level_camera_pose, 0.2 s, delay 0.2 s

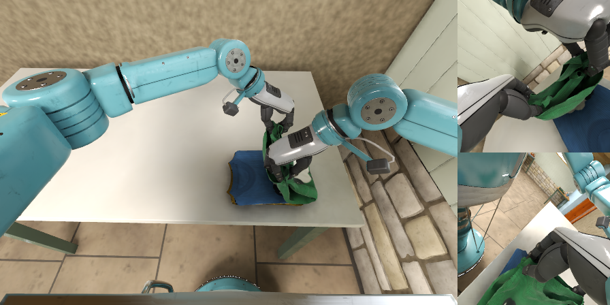R 114 404 227, 0 100 0, -100 0 -1, 3, tips 15 28 124, 21 46 124, 4 47 125. L 116 404 363, 7 100 1, -100 7 -3, 2, tips 17 -44 124, 21 -64 125, 4 -58 126. Base. Head 0 54. Camera 1362, 0 81 58, 100 0 0
R529601307500600500400500499003t500500500i500500500m500500500 L529601341507600501400507497002t500500500i500500500m500500500 B500500500 E500500

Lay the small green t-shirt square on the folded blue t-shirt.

R521610306500600500400500499000t505538484i497480489m501489493 L522611340507600500400507497000t503467481i499520492m501516492
